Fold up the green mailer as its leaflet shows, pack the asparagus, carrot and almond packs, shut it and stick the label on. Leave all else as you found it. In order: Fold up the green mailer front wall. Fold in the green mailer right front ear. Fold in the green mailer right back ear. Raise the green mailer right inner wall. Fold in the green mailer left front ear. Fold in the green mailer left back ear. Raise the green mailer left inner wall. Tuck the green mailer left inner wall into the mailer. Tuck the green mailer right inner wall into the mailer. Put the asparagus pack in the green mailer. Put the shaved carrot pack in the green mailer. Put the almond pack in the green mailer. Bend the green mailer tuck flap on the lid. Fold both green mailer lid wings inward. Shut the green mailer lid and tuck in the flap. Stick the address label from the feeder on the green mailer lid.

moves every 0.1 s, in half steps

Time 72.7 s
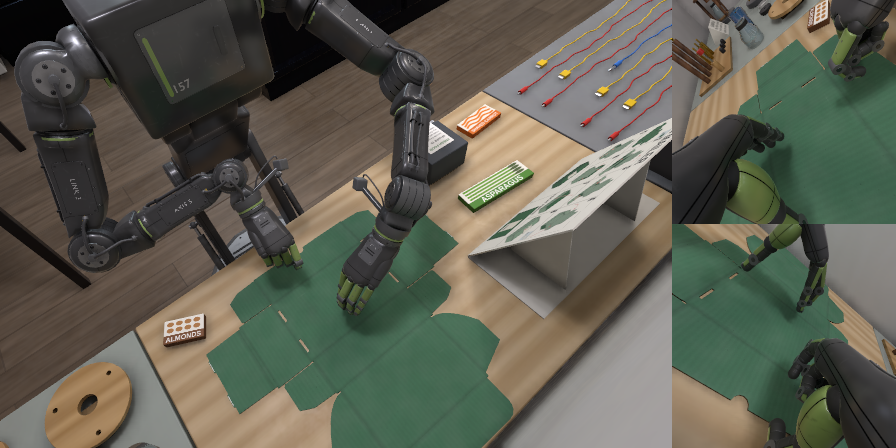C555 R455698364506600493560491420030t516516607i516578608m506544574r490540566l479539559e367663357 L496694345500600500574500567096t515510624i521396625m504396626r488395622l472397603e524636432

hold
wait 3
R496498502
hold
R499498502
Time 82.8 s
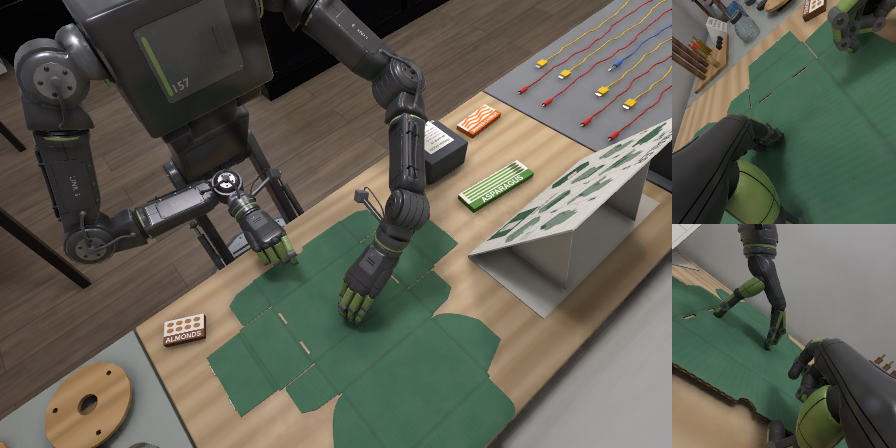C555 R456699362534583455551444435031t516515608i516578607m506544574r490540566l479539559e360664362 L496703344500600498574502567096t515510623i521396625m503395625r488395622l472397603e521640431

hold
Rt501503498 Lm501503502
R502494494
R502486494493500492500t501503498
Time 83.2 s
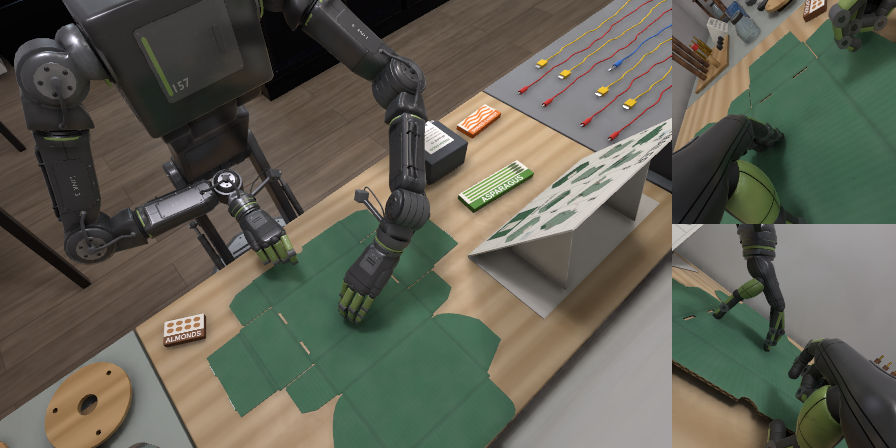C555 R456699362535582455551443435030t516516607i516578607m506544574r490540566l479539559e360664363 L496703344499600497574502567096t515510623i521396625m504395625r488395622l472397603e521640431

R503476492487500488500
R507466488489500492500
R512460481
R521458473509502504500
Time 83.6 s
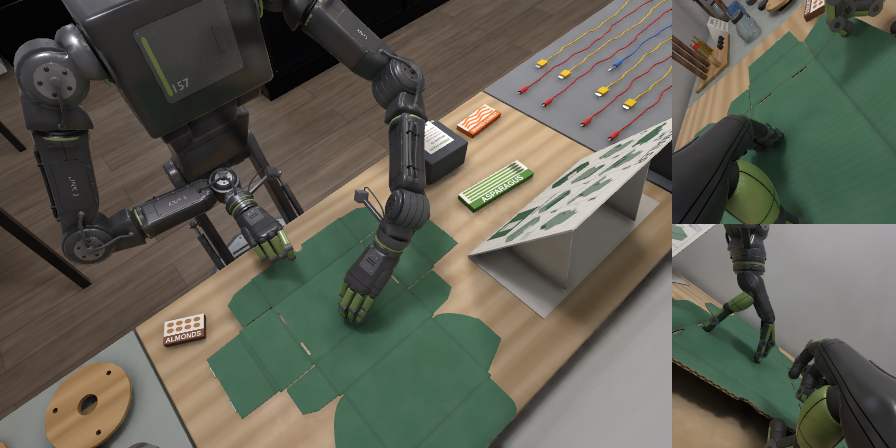C555 R457693360539578450548437439030t516516607i516578607m506544574r490540566l479539559e359664362 L496703344500600497574502567096t515510623i521396625m503395626r488395622l472397603e521640431

R525460467519502512500 Lm501503501
R529460462521500516500e530488467 Lt501497500
R531466459519500514500e537486465 Lm502503501
R537474455514500511500
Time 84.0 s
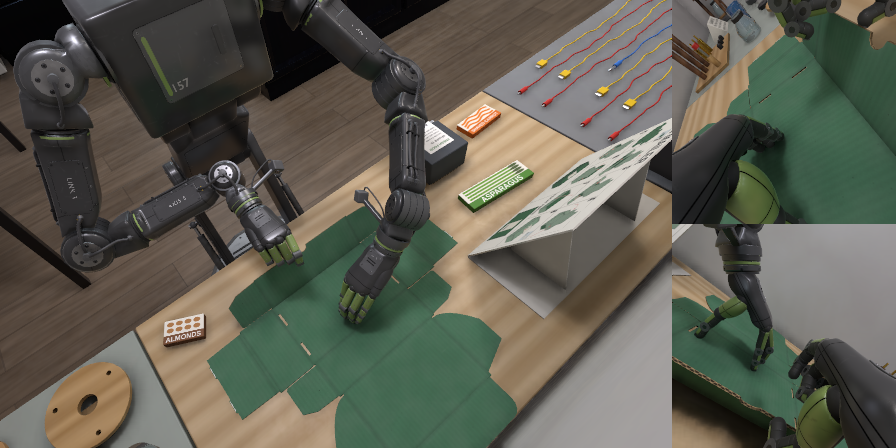C555 R462687354530588462554452430029t516517606i516578607m506544574r490540566l479539559e365661356 L496703344500600498574502567096t515509623i521396625m503395625r488395622l472397603e521640431

R536482452511500508500t501500500 Lt501496501
R536496452506500505500t500499500 Lm502504501
R532508451505500504500t500499500
R515518446506500505500
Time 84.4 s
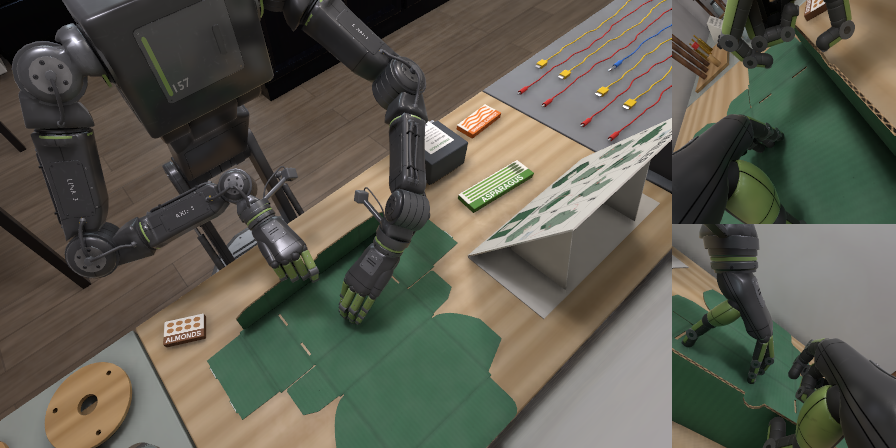C555 R469686345525591468556460428029t517517607i516578607m506544574r490540566l479539559e371659352 L496703344500600498574502567096t516510623i521396625m504395625r488395622l472397603e521640431

R496524439506500505500t499499500e487478470
R479518439506500505500 Lm502504501
R474512442506502505500 Lt500496501
R491516453506500505500
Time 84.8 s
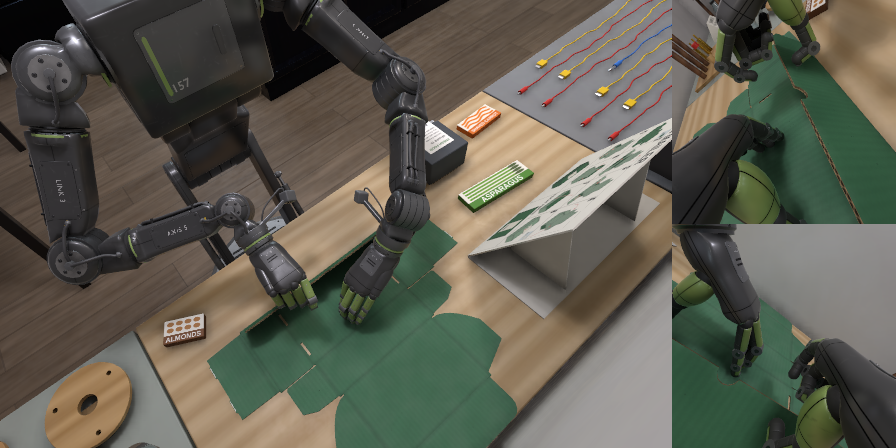C555 R466690333521594474557466425030t517516607i516578607m506544574r490540566l479539559e366655346 L496703344500600498574502567096t516510623i521396625m504395625r488395622l472397603e521640431

R509520462505500504500t498500500
R511514478
Lt499495501
R500504493500500500500 Lt500496501
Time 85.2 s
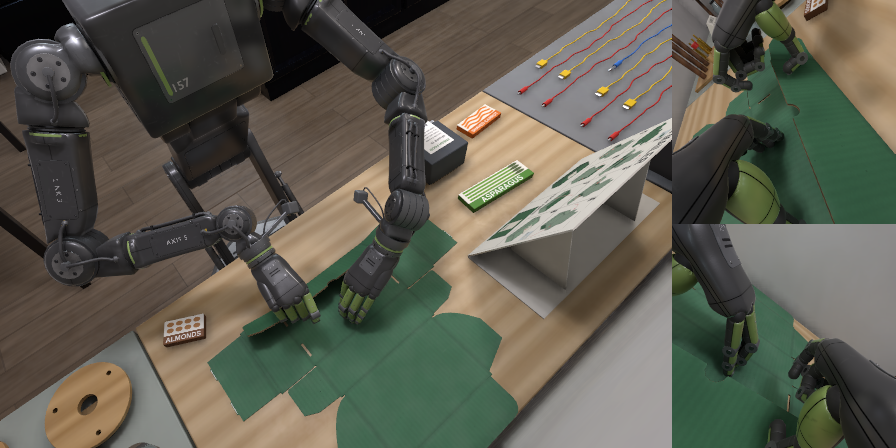C555 R467693329519595476558469425031t515515607i516578607m506544574r490540566l479539559e368654345 L496703344500600498574502567096t515509623i521396625m504395625r488395622l472397603e521640431

Lm502504502
Lm502504502
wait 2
Rt500501499
hold
R498502496
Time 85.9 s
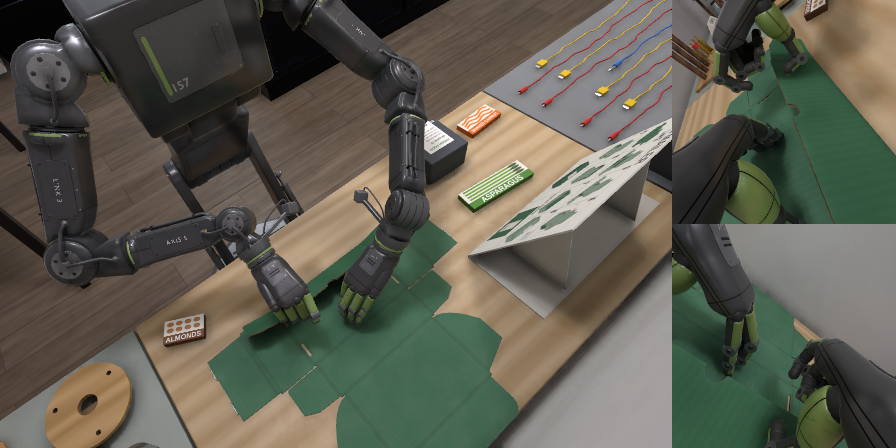C555 R467693329519595477558470425031t515516607i516578607m506544574r490540566l479539559e367654345 L496703344500600498574502567096t515509623i521396625m504396625r488395622l472397603e521640431

R484488508 Lt501497500
R466474525
R455474543e466498505
R451478551499500502500e468498506 Lt500496501
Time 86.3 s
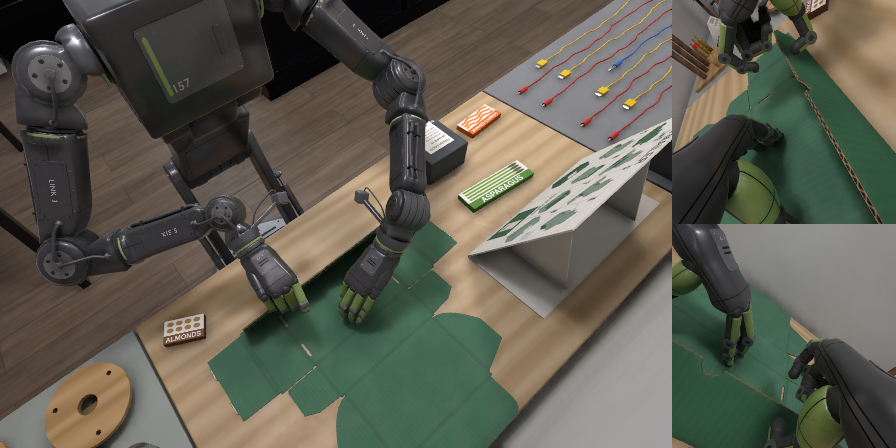C555 R461689334519595476558469425029t516517607i516578607m506544574r490540566l479539559e363654345 L496703344499600498574502567096t516510623i521396625m505396625r488395622l472397603e521640431

R452464537505500506500 Lm500504501
R456444512513500510500
R463440492514500511500t500499500
R472446484513500510500
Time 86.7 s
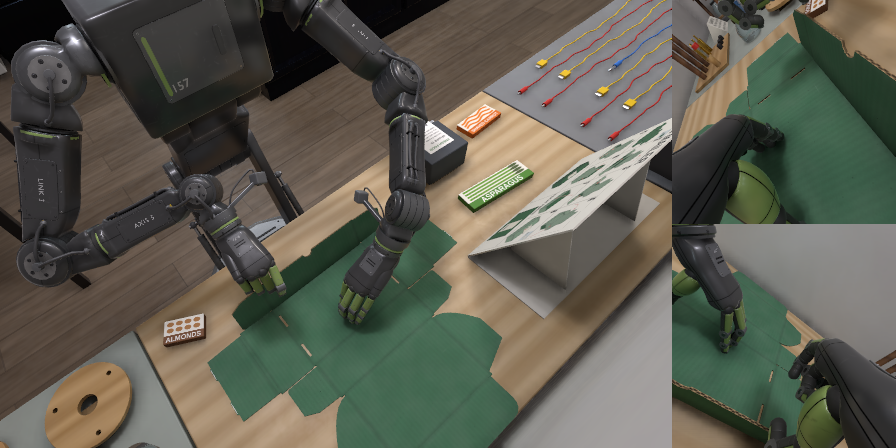C555 R452679338514598483560478423029t515517607i516578607m506544574r490540566l479539559e358650343 L496703344500600498574502567096t515510623i521396625m504396625r488395622l472397603e521640431

R484466488508500506500 Lt500495501
hold
Lm500503502
hold
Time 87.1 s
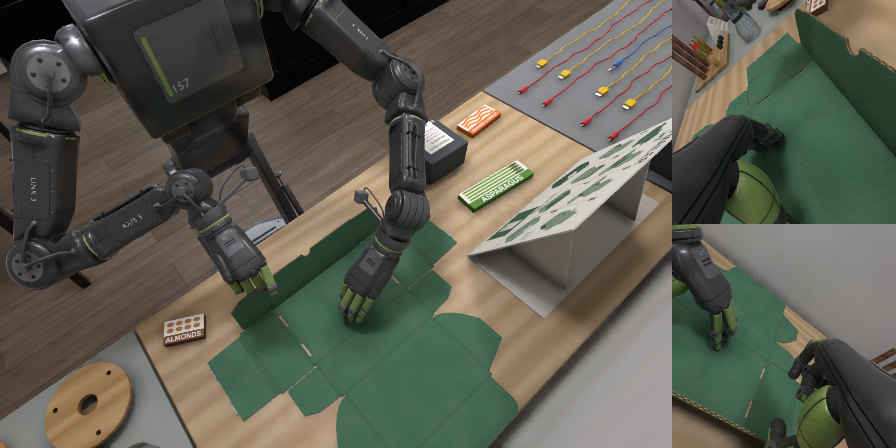C555 R449675337511598487560483422030t515516607i516578607m506544574r490540566l479539559e357648340 L496703344499600498574502567096t515510623i521396625m504396625r488395622l472397603e521640431

hold
hold
hold
R499498502
Lm500503501
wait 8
Lm500502501
hold
hold
Lm500502502
hold
hold
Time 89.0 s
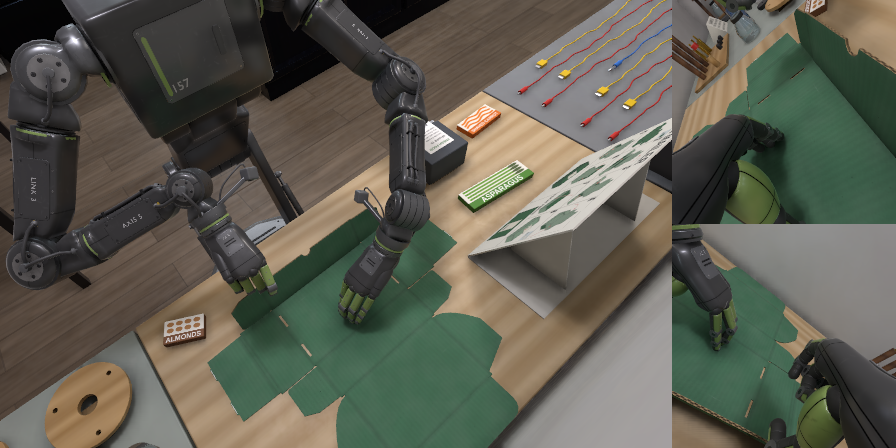C555 R449675337511598487560483422030t515516607i516578607m506544574r490540566l479539559e357648340 L496703344499600498574502567096t515510623i521396625m504396625r488395622l472397603e521640431

hold
hold
hold
Lm500502501
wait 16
Rt501500501i500500502
Rt502497506i500505508m500500507r500500503l500500501
Rt502489514i501515516m499505527r500499520l502496509
Rt500479515i502525514m498538547r497521547l500505534
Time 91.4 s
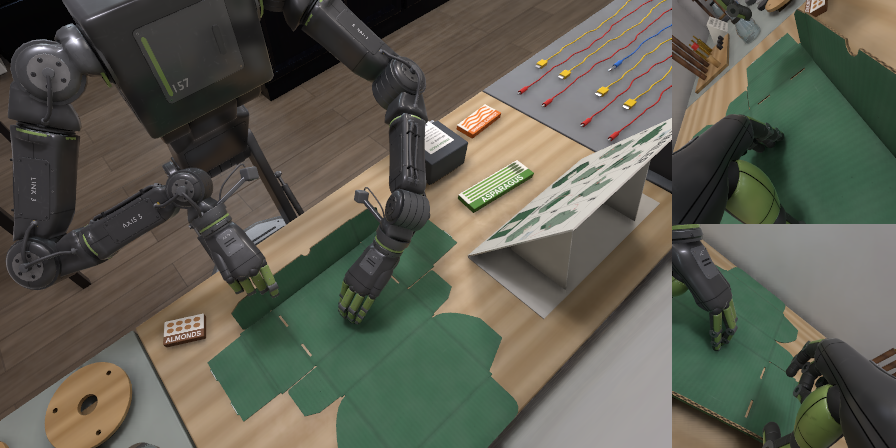C555 R449675337511598487560483422042t518510617i516589620m505544591r490538578l480536565e357648340 L496703344499600498574502567096t515510623i521396625m504396625r488395622l472397603e521640431

Rt495476509i504518508m499560542r497549553l496535547
Rt500483503i502510501m501553523r497561535l490563534
Rt500493500i502503500m499531504r500548510l492555512
Rt501498500i502502500m499512500r501522499l498531496 Lm500501500
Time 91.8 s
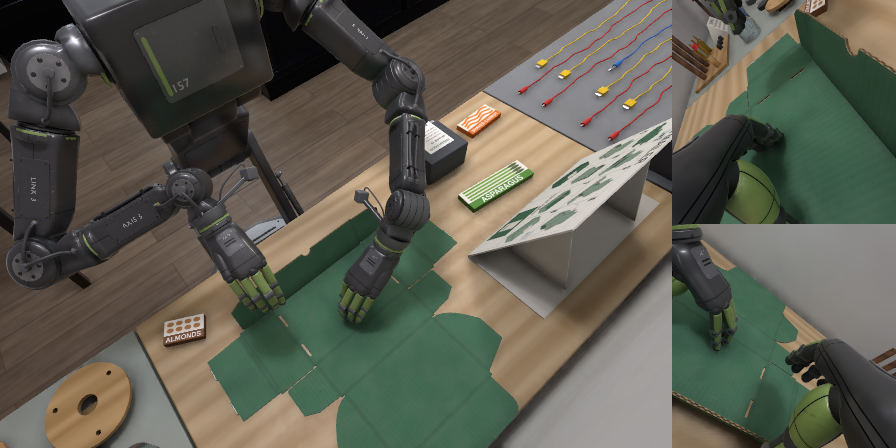C555 R449675337511598487560483422096t516490623i520606624m505603625r487600623l471594607e357648340 L496703344499600498574502567096t515510623i521396625m504396625r488395622l472397603e521640431

Rt499498500r501511498l501512495
Rr500505499
hold
R498500503502500501500t500514501i500488501m500492499r500492500l500489505 L497512510m501502502
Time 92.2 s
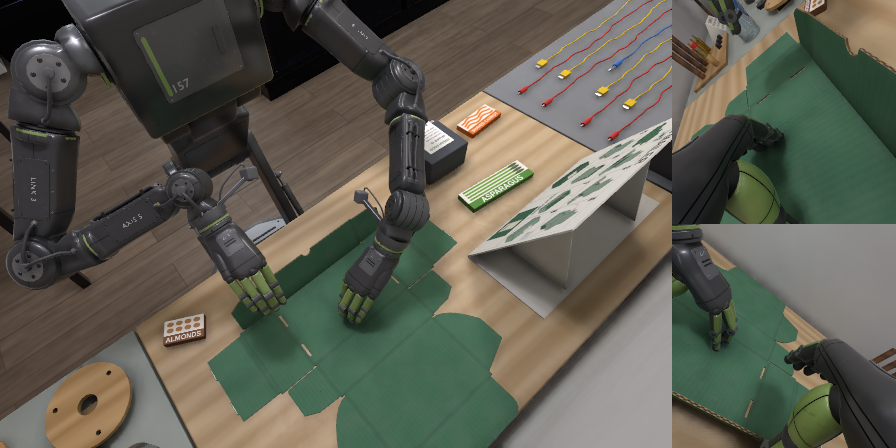C555 R449675337511598487560483422096t515488623i521605624m504606626r488607622l472602603e357648340 L496703344500600498574501567096t515509623i521396625m504395624r488395622l472397603e521640431

R487500508506504505500t500512501i500484501m500488499r500488500l500494504 L492490517t501496501e512490507
R474500511510508507500t500514501i500486501m500488500r500488500 L479474527m501502502
R464500515511510508500t500512500i500488500m500487500r500489500l500491502 L459474544501504498500t500501501
R457502520513510510500t500512500i500495500m500487500r500488500l500489502e484492498 L445490559501508498500t500503500m500499499
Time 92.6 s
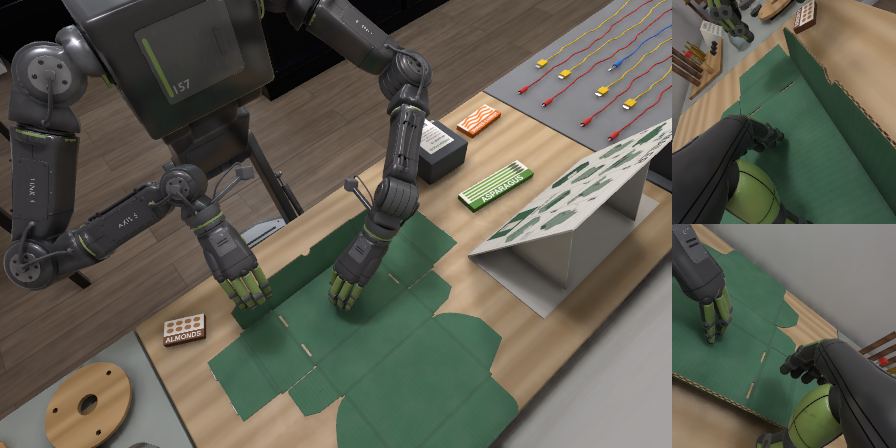C555 R443676340505600494556492417068t515506624i521586626m504590625r488591622l472590608e355648341 L490699351501600500576500565096t515507624i521396625m504397626r488395622l472397603e524638436

R456502519514510511500t500505500i500496500m500489500r500490500l500491502 L447500557500508500500t500504500
R457502517517512510500t500504500i500497500m500495500r500495500 L459500544
R460502517517512510500t500503500m500501500r500497500 L480498523502502501500t500502500
R464502515513510510500t499500500i500499500m500499500r500499500
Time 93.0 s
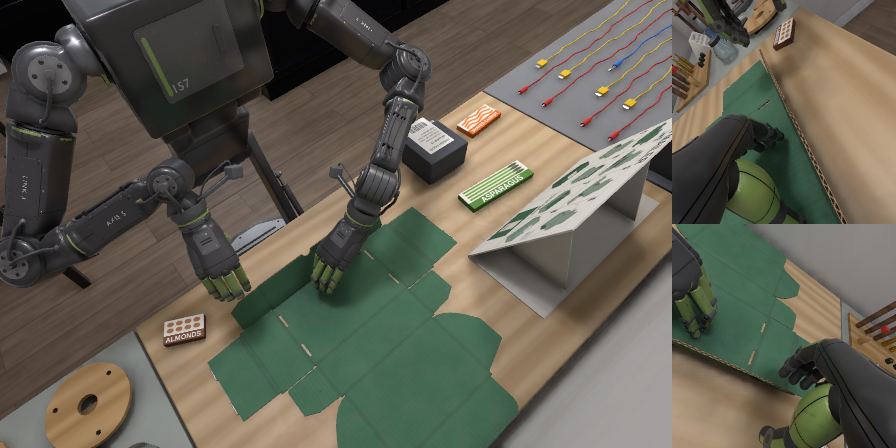C555 R434677344498600506549506413057t515512624i521583626m504584625r488583622l472585609e352646341 L483700359500600500578500563096t515510624i521396625m504396625r488395622l472397603e525639442

R470502513511508508500t500504500i500498500m500498500
R477502510508506506500t500501500i500499500m500499500
R487500508t500501500m500499500 L499498502
Rt500499500
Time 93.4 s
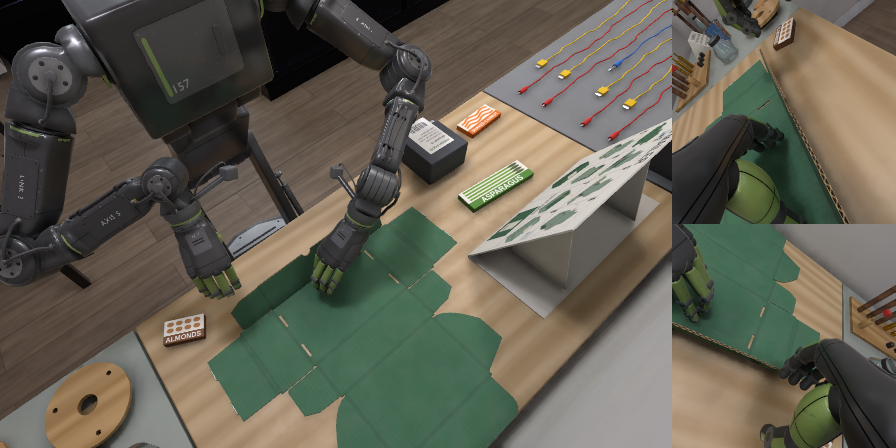C555 R429677346495599511545512412054t515513624i521582626m504582625r488583622l472585609e349646342 L483700358500600500578500563096t515511624i521396625m504396625r488395622l472397603e525639442

hold
R500498500502500501500
hold
hold
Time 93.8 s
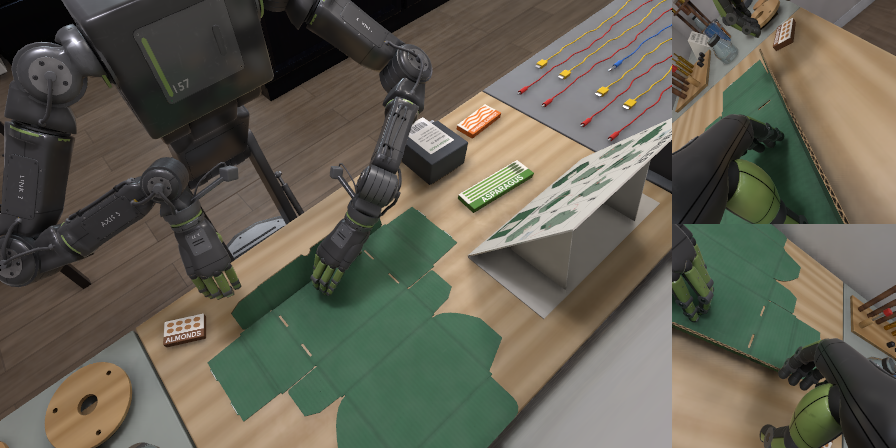C555 R429677346494599512545513412055t515512624i521582626m504582625r488583622l472585609e350646341 L483700358500600500578500563096t515511624i521396625m504396625r488395622l472397603e525639442

hold
hold
R499498504
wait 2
R499520504491504496500 L498508503
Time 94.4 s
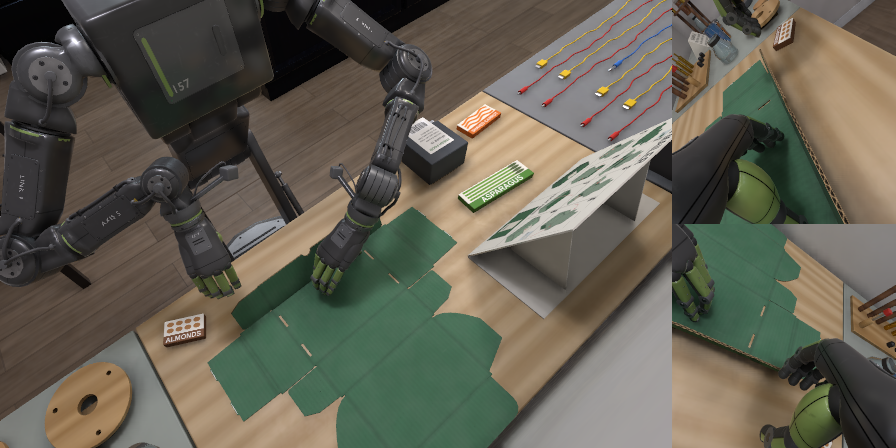C555 R430678346495599510545512411055t515512624i521582626m504582625r488583622l472585609e350646342 L483700358500600500578500563096t515511624i521396625m504396625r488395622l472397603e525639442

R500542507479510491500 L494516505
R500554510473514489500 L492518507
R501558508471514488500 L495518506
R500552503476512489500e493520530 L498514506
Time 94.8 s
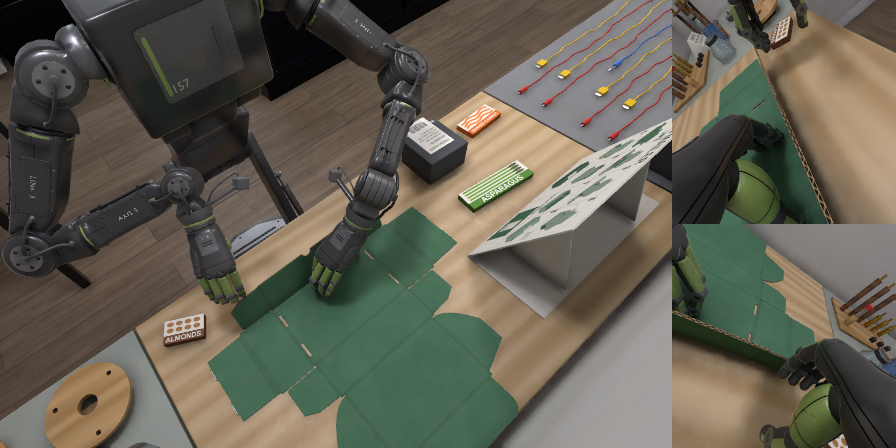C555 R430690347502600491536491407055t515512624i521582626m504582625r488583622l472585609e347652349 L482703359499600499578501563096t515511623i521396625m504397625r488395622l472397603e524641442

R502540491480510490500e497512518 Lm500499501
R509522469489506494500
R515508451 Lm500498501
R525498447502500501500
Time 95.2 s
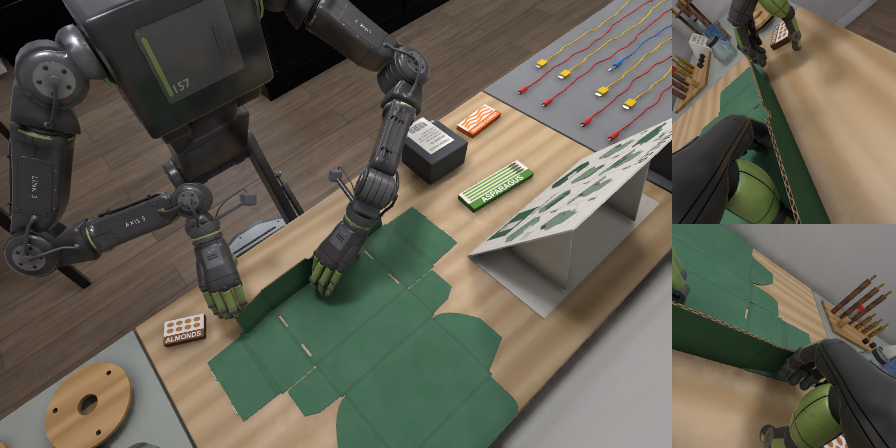C555 R432694339505599484532484407054t515512624i521581626m504582625r488583622l472585609e347652350 L482703359499600498578502563096t515511623i521396625m504397625r488395622l472397603e524641442

R538496453506500502500 Lt500499500m500498501
R553494467510500503500e550502477
R559492482514500505500
R560492498516500505500i501502500 Lm500498501
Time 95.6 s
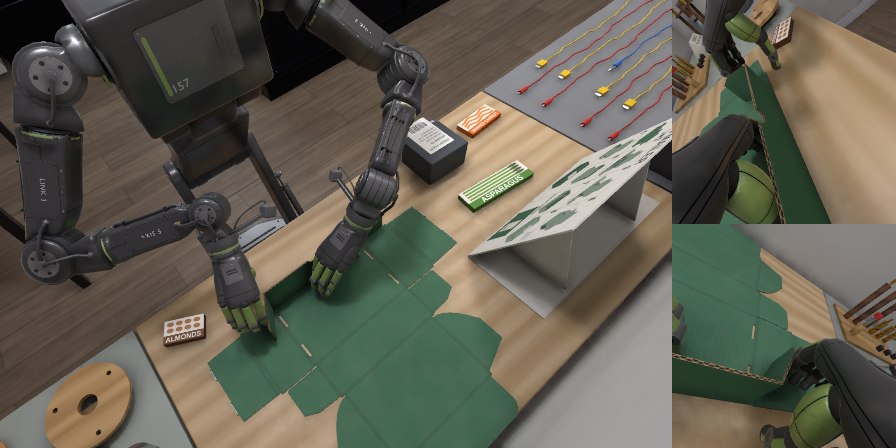C555 R444694333502600493533493406054t515512624i521581626m504582625r488583622l472585609e357653346 L482703359499600498578502563096t515511623i521396625m504396625r488395622l472397603e524641443

R554492511516500505500t500505500i501496500m500495500r500495500l500495500 Lm500497501
R539494515511496506500i500495500
R523496513504494501500i500495500m500495500r500495500
R514498511501490498500t500504500i500500499m500496500r500495500l500496500
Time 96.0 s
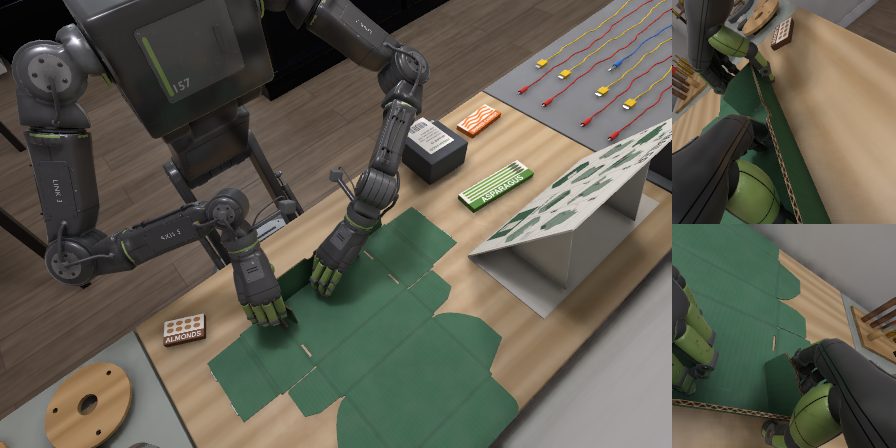C555 R452693336500600500535500406045t515517624i521577626m504576625r488578622l472580609e367655346 L482703359499600498578502563096t515510623i521396625m504396625r488395622l472397603e524641443

R510498510500488500500t500502500i500498500m499500500r500494500l500494500
R509498512500484500500t501509499i500495500m500499500
R509500514500478500500t502517497i500490499m500498499
R508498516500478500500t502521495i500489498m500496499 Lt500498500
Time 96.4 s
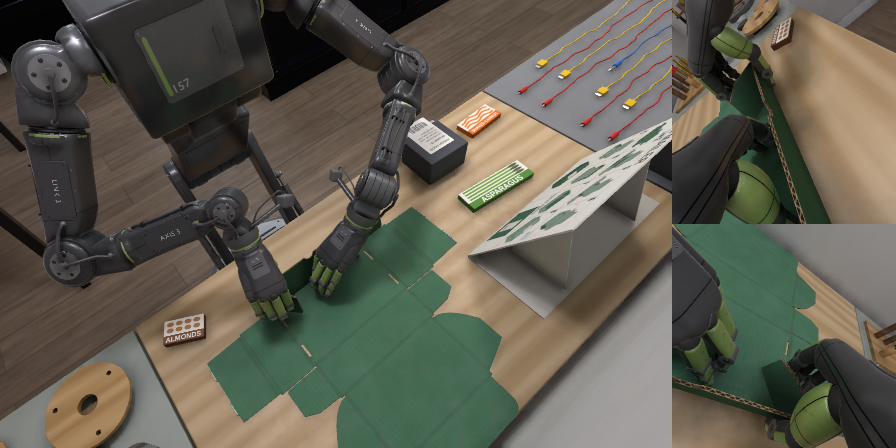C555 R454693338499600500548500412033t514525624i521572625m504574625r488572622l472574609e367654345 L482703359499600498578502563096t515510623i521396625m504396625r488395622l472397603e524641443

R508496516501478498500t502517496i500491498 Lt500496500
R508496516501478498500t503515496i500488498m500492499r500494500l500494500
R504498515500480500500t502511497i500490498e492488487
R501498516500486500500i500491498m500493499r500493500l500494500
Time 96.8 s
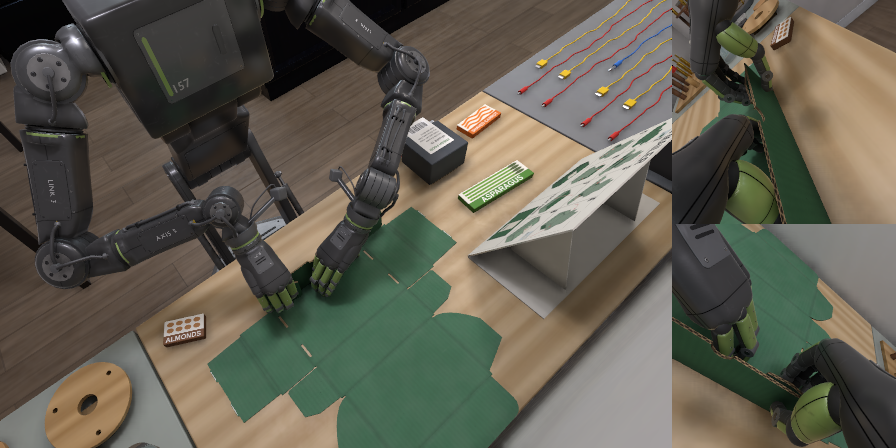C555 R455693342499600500561501421011t515538621i521560623m504566623r488567622l472569609e366652343 L482703359499600498578502563096t515508623i521396625m504395625r488395622l472397603e524641443

R500496513501492498500t501508498i500494499m500495500r500495500l500495500
R500498510t501507498i500495499m500496500r500496500l500496500
R501498506500498500500t502508498i500494499m500496500r500496500l501496500
Rt502509498i500492498m500497500r500496500l501496500
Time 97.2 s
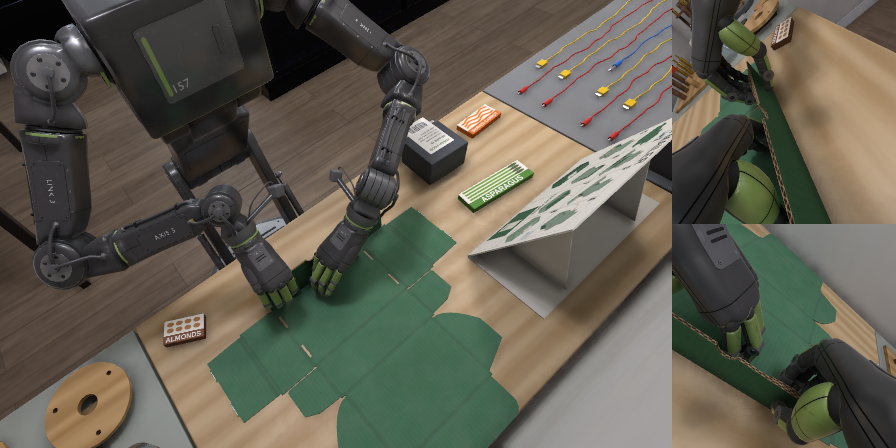C555 R455693343499600500563500422007t515539621i521560624m504561623r488562622l472564609e365652342 L482703359499600498578502563096t515508623i521396625m504395625r488395622l472397603e524641443

Rm500497500 Lm501499501
Rt502510497i500491498m500497500r500497500l500497500
Rt502511496i500490497m500497499r500497500l500497500
Rt503512496i500489497
Rm500497499r500498500l500498500
Rt503513496
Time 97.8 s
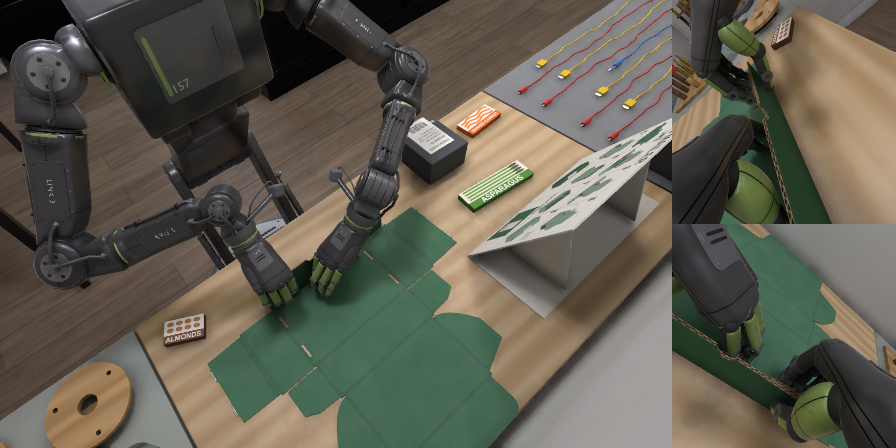C555 R455692343500600500563500422005t515539622i521559625m504558623r488557622l473559609e365652342 L482703359499600498578502563096t515508623i521396625m504396626r488395622l472397603e524641443

Rt502514495i499488496r500498500l500498500 Lt501498501m500499500
Rm501497500
Rt502511496i499491497m500498500
R502500504t501504499i500497499m500499500r500501500l500501500
R504498505t500499500i501501500m499501499r500502500l500502500
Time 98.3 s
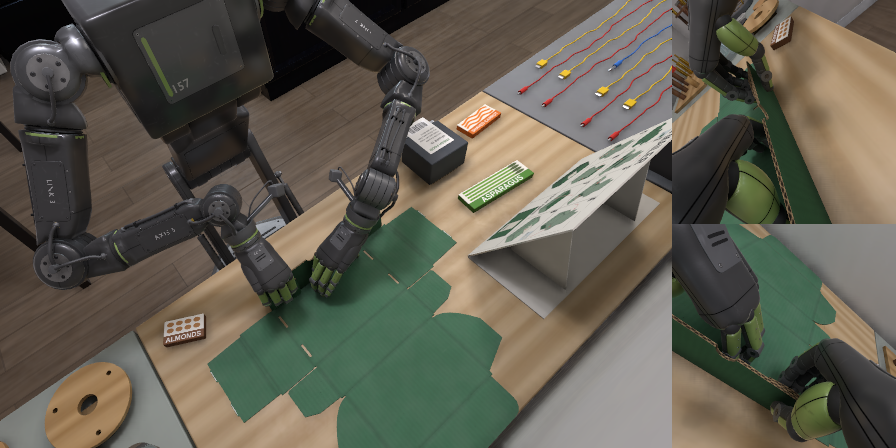C555 R455692343499600500563500422006t514538623i521559625m504558624r488556622l472558609e365652342 L482703359499600499578502563096t515508623i521396625m504396625r488395622l472397603e524641442

R505496504t500497500i501504500m500504500r500504500l500505500
R505490504t501495500i501505500m500506500r500506500l500506500
R496464495500496500500t501492501i500507500m500507501r500511500l500508500
R490438487500490500500t501491501i499507500m500505501l500508500 Lt501498500
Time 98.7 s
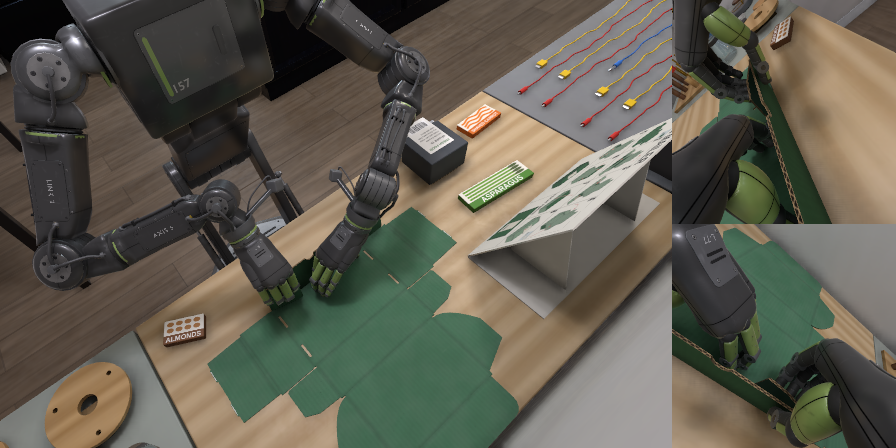C555 R455687343500600500565501424021t515530624i522566625m504564624r488565622l472565609e366651341 L482703359499600499578501563096t515508623i521396625m504395625r488395622l472397603e524641442

R488428483500488500500t501492501i499505500m500504501r500505500
R488436486500490500500t501495500i499503500
R492462491t500499500i500499500 Lt501497501m501500501
R497486498500498500500t500502500
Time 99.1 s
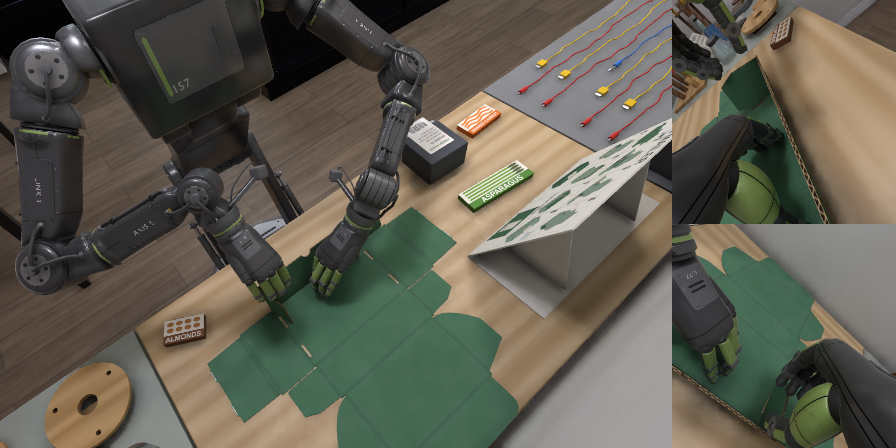C555 R454676340500600500570500428029t516524624i521569625m504567625r488568622l472569609e364646336 L482703359499600499578502563096t515508623i521396625m504395625r488395622l472397603e524641442

Ri500498500
R499500502
Rt499501500
Lm500500502
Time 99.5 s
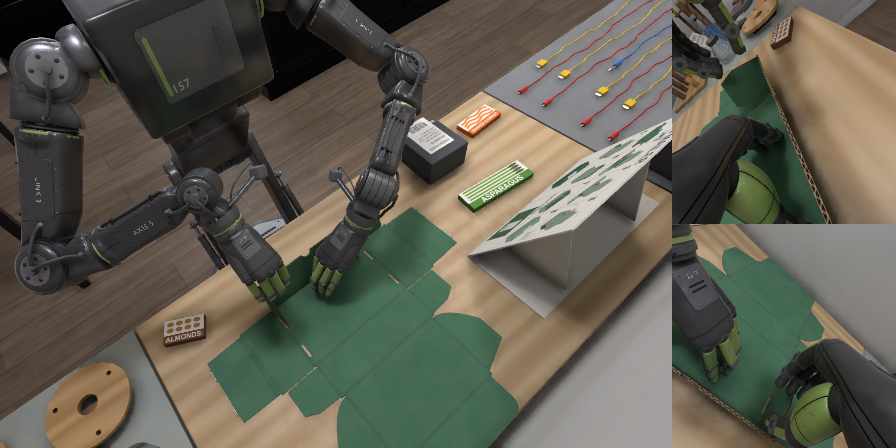C555 R454676340500600500570500428026t515526624i521568625m504567625r488568622l472569609e364646336 L482703359499600499578501563096t515508623i521396625m504395625r488395622l472397603e524641442

R497500500 Lt501498501
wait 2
Lt500499500
Lm501500500
hold
Rt500499501i500501501
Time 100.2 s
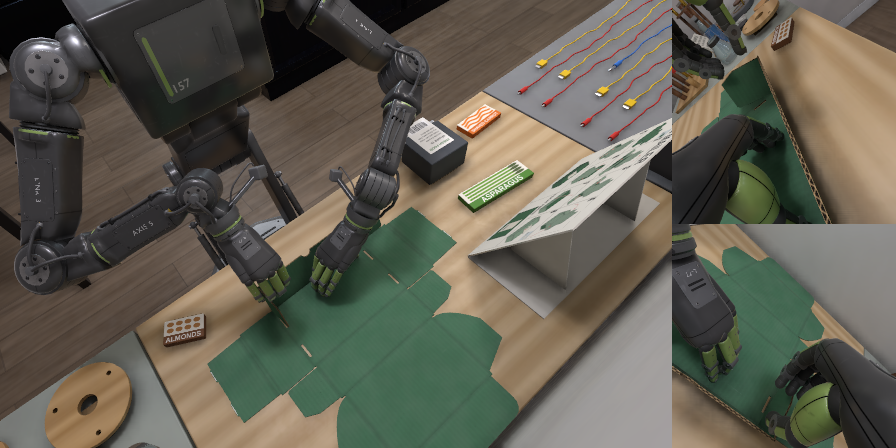C555 R453676340500600500570500428026t515526624i521568625m504567625r488568622l472569609e364646336 L482703359499600498578502563096t515508624i521396625m504396626r488395622l472397603e524641443

Rt500491502i499511503m501493496r500495497l500499500
Rt500477502i497522502m501482478r501481485l503487495
Rt500470500i495532499m502476459r502471463l506473480
Rt501471497i496526496m502486458r502479454l507471461
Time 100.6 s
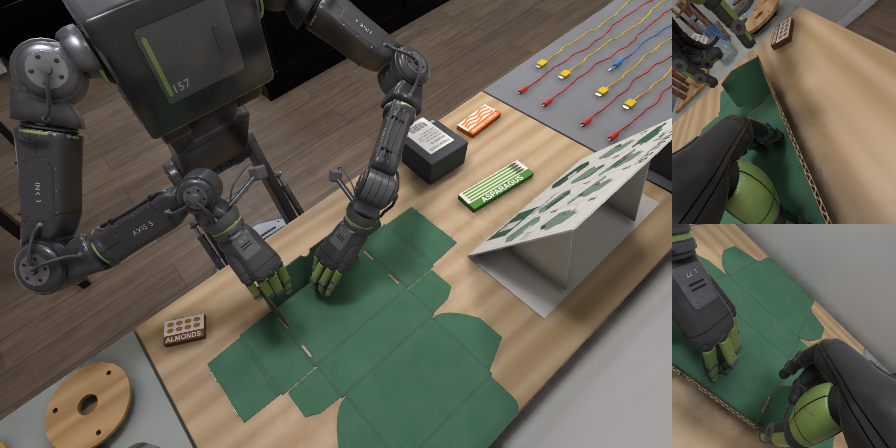C555 R453676340500600500570500428047t515507627i518589627m505548603r489548606l477556603e364646336 L482703359499600498578502563096t515507624i521396625m504396625r488395622l472397603e524641442

Rt500481496i497517496m501494475r501492461l502483460
Rm500500489r500500483l501495473
Rt500496499m500500495r500502494l500501487
Rr500500498
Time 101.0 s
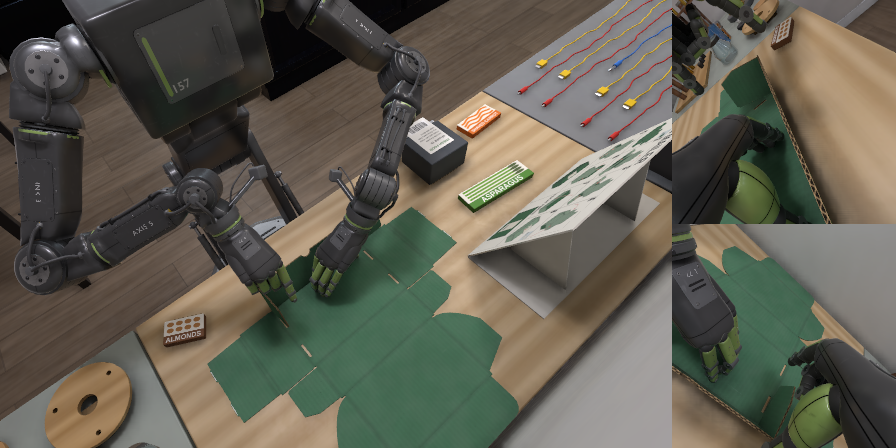C555 R453676340500600500570500428072t515488623i515606623m506543576r490540569l478538563e364646336 L482703359499600498578502563096t515507624i521396625m504396625r488395622l472397603e524641442

hold
Rr500500498
R499498492500496500500t500509501i500484502 L499502504
R496498472498484499500t500512502i500482499 L503482500504500498500
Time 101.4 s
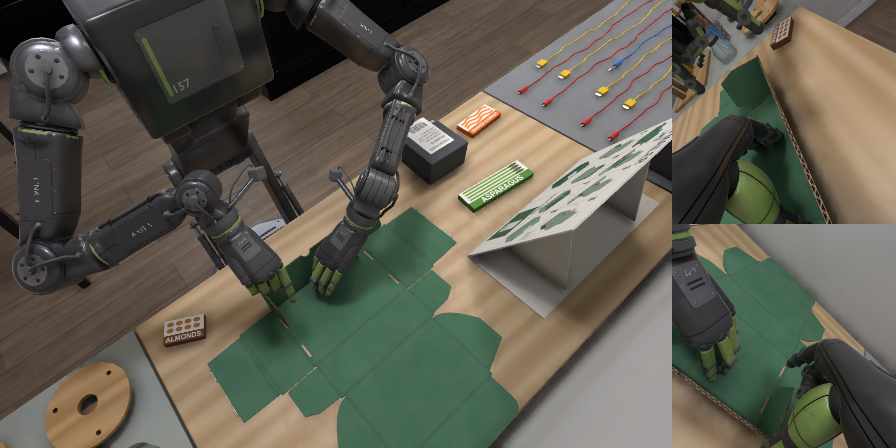C555 R453676338500600500572500430064t515492624i515597625m506544574r490540566l478539560e364645336 L482702359499600499578501563096t515507624i521396625m504395626r488395622l472397603e524641442

R494496455498474496500t500514501i500484497 L510468483502496497500
R491492446499468494500t500511497i500487485 L523476453501492498500t500503500m499500500
R492492438499464494500t500510491i501490484 L531494436500490500500m499500499
R493496437496462495500t501512483i500497492 L530502440500490500500t500503500
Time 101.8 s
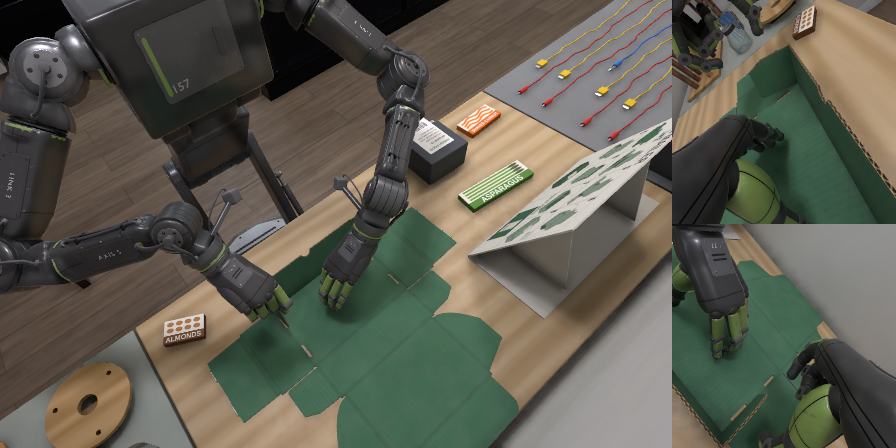C555 R452676325502600499587497451038t515508619i516578610m506544574r490540566l478539560e354637332 L487699348500600500574500568096t515510624i521396625m504396625r488395622l472397603e523639436

R497500435496464495500t501510487i500500498 L523502457500492500500
R503508437499464494500t500507500i501493496m500500499r500500498l501501498 L512500481
R508514436499462494500t499500500i500497496m500500501r501500500l501501499 L504498498498498499500
R515520434499462494500t499501499i500499500m501500500r501500500
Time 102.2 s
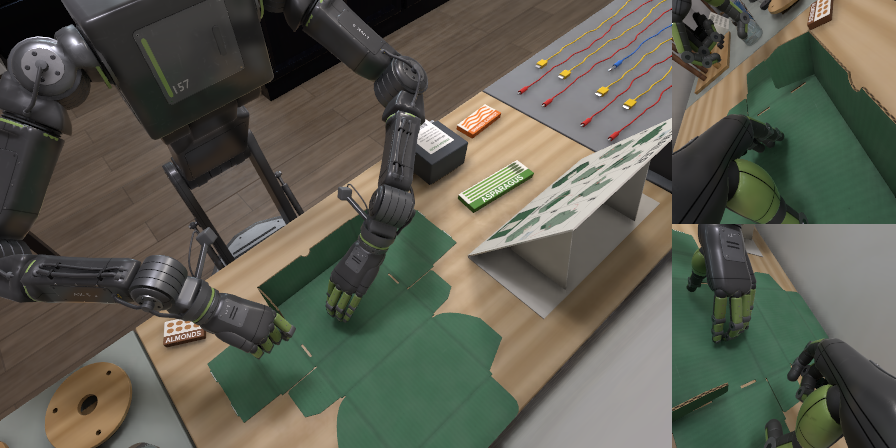C555 R453678310506600500597494478029t516515613i516575607m506544574r490540566l479539559e351630328 L490699344500600500571500570096t515510624i521396625m504396625r488395622l472397603e521639431

R519526432499464494500t500500495i500503501m500500501r500500501l500500501
R519528432496464495500t500500496
R524536433496468495500t500500497i500501499
R536552439498478496500t500500498
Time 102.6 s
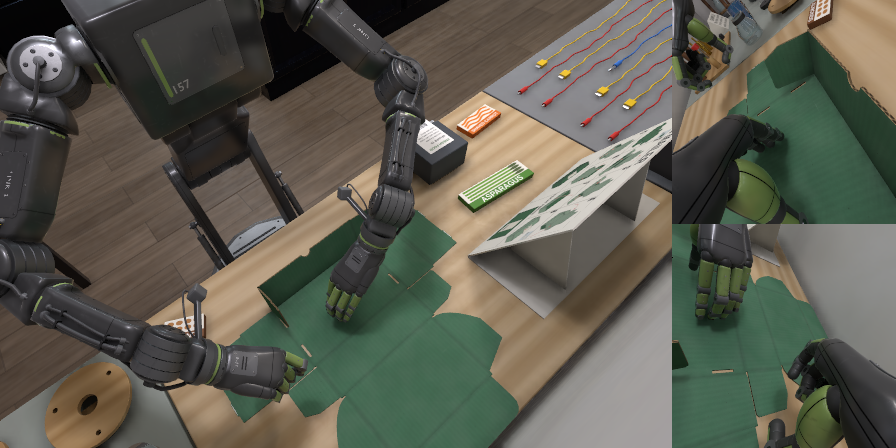C555 R458686295510600501600490502030t516516608i516578608m506544575r490540566l478539560e361630326 L490700344500600500571500570096t515510624i521396625m504396625r488395622l472397603e522639432

R543562450498490499500
R539562465499500502500
R531548479498506503500
R516522492
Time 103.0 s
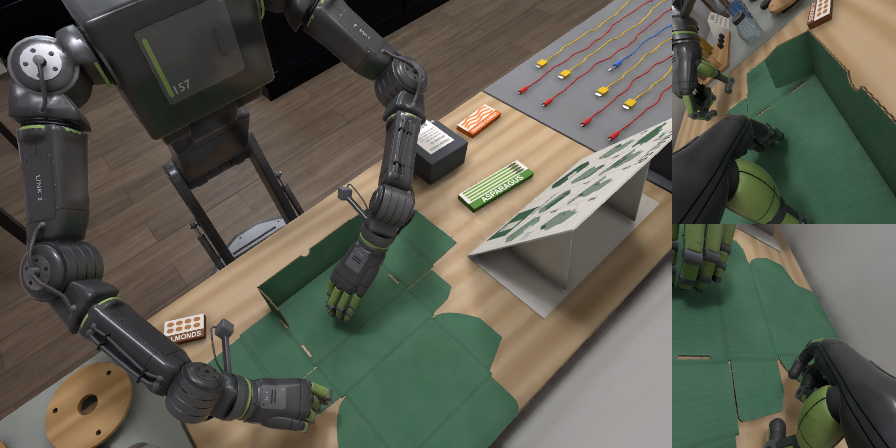C555 R467698287509600501600491502030t516516607i516578608m506544575r490540566l478539560e379635327 L490700344500600500571500570096t515510624i521396625m504396625r488395622l472397603e522639432

R502504501
hold
hold
hold
hold
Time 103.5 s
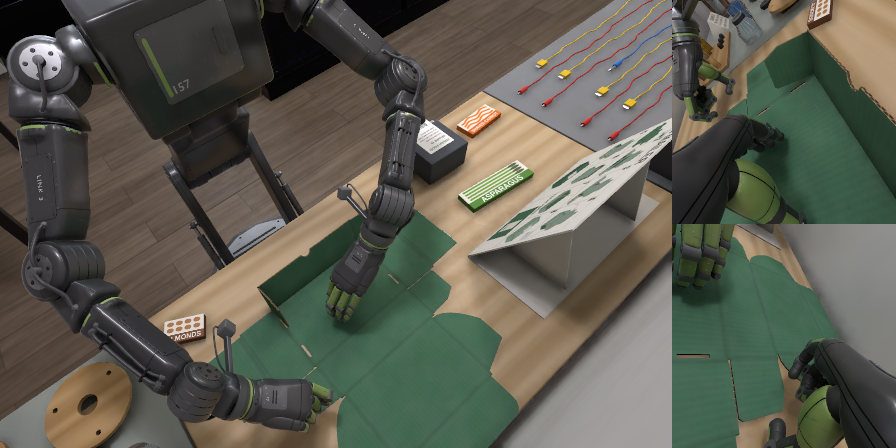C555 R466699287509600500600491502030t516516607i516578608m506544575r490540566l478539560e379636328 L490700344500600500571500570096t515510624i521396625m504396625r488395622l472397603e522639432

R502496501
hold
R500494503
hold
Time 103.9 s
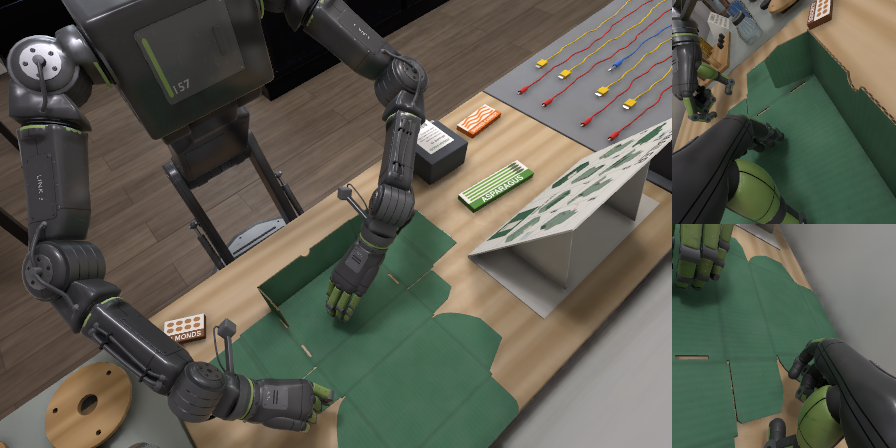C555 R467698287509600500600491502030t516516607i516578608m506544575r490540566l478539560e379636327 L490700344500600500571500570096t515510624i521396625m504396625r488395622l472397603e522639432

hold
R500518503499500504500e516498499 L500510503
R500536503500500507500 L500522503
R502532504 L499526502
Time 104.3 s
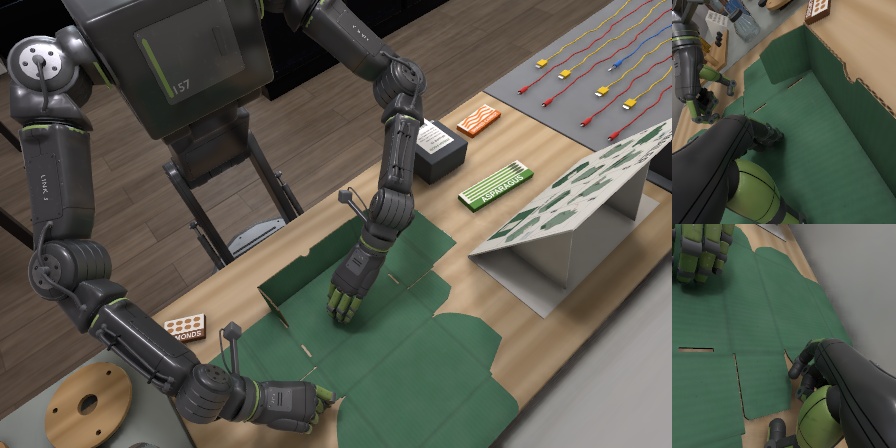C555 R467703287505600500600495502030t516516607i516578608m506544575r490540566l478539560e382636328 L490703344500600500571500570096t515510624i521396625m504396625r488395622l472397603e521640432

R504520505 L499522502
R507510510 L501520506
R512502511 Lm499498501
R510500507 Lm499497502
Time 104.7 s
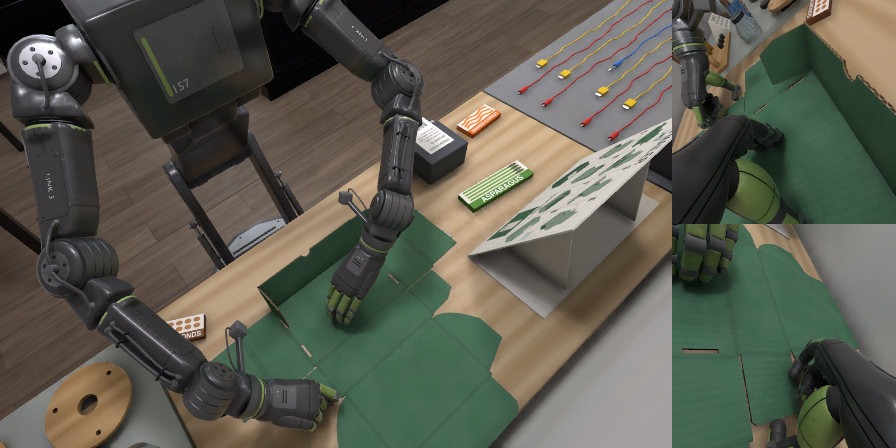C555 R468705289505600500600495502031t515515607i516578608m506544575r490540566l478539560e384637329 L490703344499600498571502570096t515511623i521396625m505398624r488395622l472397603e520641432

R508500506501500498500 Lt500499500
R505498506502500484500
R504494505501500468500 Lm499495501
R502490504501500463500t502502500 L501520506t499498501
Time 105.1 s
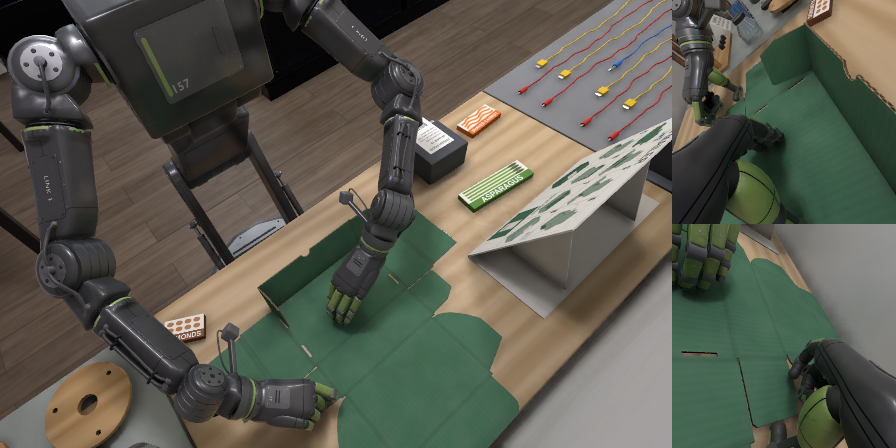C555 R468704289520598501598480502031t514515607i516578608m506544575r490540566l478539560e381640330 L490703344499600497571503570096t516512623i521396625m505398625r488395622l472397603e520641432

R502488504501500463500t503502499 Lt499497501m498495501
R502486504501500463500 Lm498494501
R501484506502500461500
R501482506502500461500t503502499 Lt499496501m498493501
